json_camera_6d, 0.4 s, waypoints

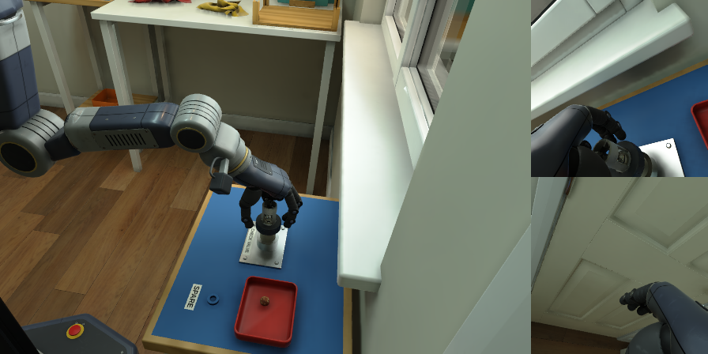R -180 239 173, -4 78 62, 87 33 -37, 96, tips 15 -12 123, 21 106 124, 4 106 125, -13 107 122, -28 104 102. L 5 81 698, -3 78 63, -99 8 -14, 55, tips 15 -12 124, 24 -81 125, 6 -82 125, -10 -40 66, -21 -39 59. Base. Camera 1325, 3 -78 -62
{"right": {"position": [-0.180, 0.239, 0.173], "rotation": [0.493, -0.528, 0.691, 0.869, 0.333, -0.365], "gripper": 0.096, "thumb": [0.015, -0.012, 0.123], "index": [0.021, 0.106, 0.124], "middle": [0.004, 0.106, 0.125], "ring": [-0.013, 0.107, 0.122], "little": [-0.028, 0.104, 0.102]}, "left": {"position": [0.005, 0.081, 0.698], "rotation": [0.160, 0.622, -0.767, -0.987, 0.079, -0.141], "gripper": 0.055, "thumb": [0.015, -0.012, 0.124], "index": [0.024, -0.081, 0.125], "middle": [0.006, -0.082, 0.125], "ring": [-0.010, -0.040, 0.066], "little": [-0.021, -0.039, 0.059]}, "base": [0.000, 0.000, 0.000]}

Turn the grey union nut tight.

{"right": {"position": [-0.180, 0.239, 0.173], "rotation": [0.493, -0.529, 0.691, 0.869, 0.332, -0.366], "gripper": 0.096, "thumb": [0.015, -0.012, 0.123], "index": [0.021, 0.106, 0.124], "middle": [0.004, 0.106, 0.125], "ring": [-0.013, 0.107, 0.122], "little": [-0.028, 0.104, 0.102]}, "left": {"position": [0.004, 0.082, 0.698], "rotation": [0.159, 0.622, -0.766, -0.987, 0.078, -0.141], "gripper": 0.051, "thumb": [0.015, -0.017, 0.124], "index": [0.024, -0.076, 0.125], "middle": [0.006, -0.077, 0.125], "ring": [-0.010, -0.040, 0.066], "little": [-0.021, -0.039, 0.059]}, "base": [0.000, 0.000, 0.000]}
